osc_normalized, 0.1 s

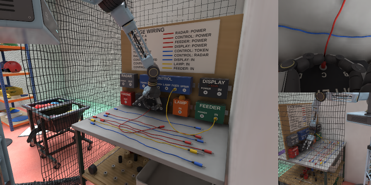R 692 410 48, 6 19 -98, -61 78 11, 0, tips 0 -13 158, 30 126 156, 0 10 161, -30 125 156. Base. Camera 228 -479 390, 38 90 -22, 92 -39 0

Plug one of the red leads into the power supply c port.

[0.007, 0.006, -0.001, 0.000, 0.000, 0.000, 1.00, 0.000, 0.000, 0.000, 0.000, 0.000, 0.000, 0.000, 0.000, 0.000, 0.000, 0.000, 0.000, 0.000, 0.000, 0.000]
